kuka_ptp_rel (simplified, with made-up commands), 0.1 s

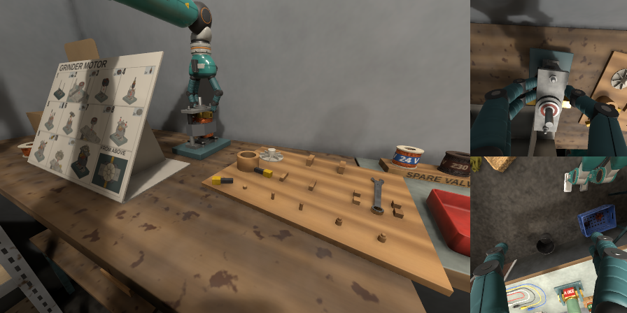R joints 78 110 -53 131 113 -88 -47, 304 -357 195, 0 0 -100, 0 100 0, 126, tips 0 -75 146, 12 74 147, -12 74 147. L joints 98 83 -95 63 -71 83 -73, 512 533 139, 1 0 -100, 32 -95 1, 38, tips 0 31 145, 12 -23 146, -12 -25 146. Torso joints 472. Base. Head 44 23. Camera 174 65 199, 66 65 -39, 70 -71 0

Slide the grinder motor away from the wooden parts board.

L: PTP_REL {A1 0.00, A2 -0.03, A3 0.01, A4 -0.05, A5 0.00, A6 0.01, A7 -0.01}
L: GRIP(40.8)
L: SET_thumb({thumb_x 0.0, thumb_y 2.2, thumb_z 0.0})
L: SET_index({index_x 0.0, index_y -1.6, index_z -0.9})
L: SET_middle({middle_x 0.0, middle_y -1.3, middle_z 0.1})
